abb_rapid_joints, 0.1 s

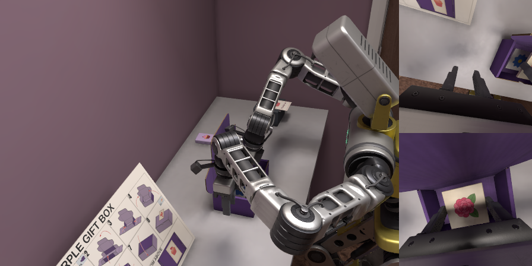R joints 114 5 -109 98 -85 71 -89, 427 40 92, 29 -1 -96, -1 -100 0, 90. L joints 120 61 -106 111 -73 95 -132, 397 273 161, 0 0 -100, 0 -100 0, 36. Torso joints 310. Base. Camera 132 1065 960, 33 -77 -55, -94 -34 -7
T_ROB_R: MoveAbsJ [113.5,5.5,-109.0,98.2,-85.5,71.4,-88.7], vmax, fine, tool0;
T_ROB_R: g_MoveTo 89.7;
T_ROB_L: MoveAbsJ [119.8,61.2,-105.6,110.6,-73.2,95.3,-131.8], vmax, fine, tool0;
T_ROB_L: g_MoveTo 35.7;
Set_torso [309.6];
Set_base [0.0,0.0,0.0];

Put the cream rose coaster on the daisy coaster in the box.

T_ROB_R: MoveAbsJ [109.5,4.2,-112.5,98.9,-90.6,67.9,-85.2], vmax, fine, tool0;
T_ROB_R: g_MoveTo 85.0;
Set_base [0.0,-0.1,0.0];
